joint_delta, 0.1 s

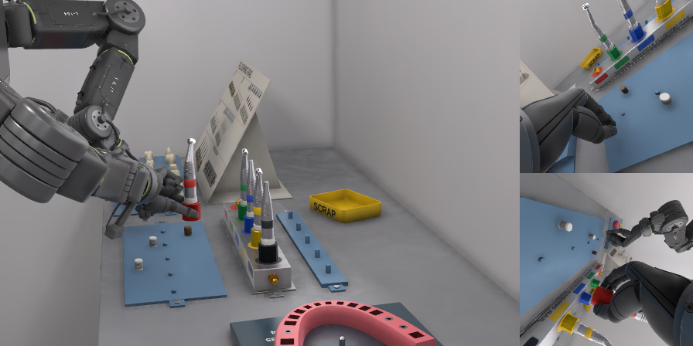R joints 60 60 -102 132 -18 -25 8, 420 -72 108, 84 18 -51, -21 98 1, 26, tips 13 22 104, 20 60 105, 5 60 105, -9 36 47, -18 35 43. L joints 92 39 -142 138 17 -81 133, 355 164 41, 0 0 -100, -99 -16 0, 1, tips 13 -30 105, 17 -39 104, 3 -49 106, -11 -40 102, -24 -41 92. Torso joints 809. Base. Camera 329 -1433 514, 15 96 -25, 99 -16 -3

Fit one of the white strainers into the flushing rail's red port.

R504501499503504499498485t501520494i499491498m499490496r500500500l500500500 L519500498512514499500499t500494498i500500500m500504498r501500500l500500500 T499 B500500500
